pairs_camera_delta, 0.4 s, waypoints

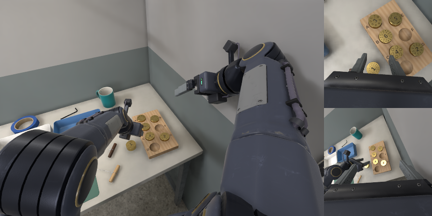R 103 -43 509, -41 16 90, 91 6 41, 110. L -122 106 721, 12 31 94, 97 18 -18, 56. Camera 1498, 0 -72 -69

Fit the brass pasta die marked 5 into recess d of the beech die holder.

R: position x=+1 y=+0 z=+1 | L: position x=+77 y=-74 z=+86 rotation rx=+3.0 ry=+0.8 rz=-0.3
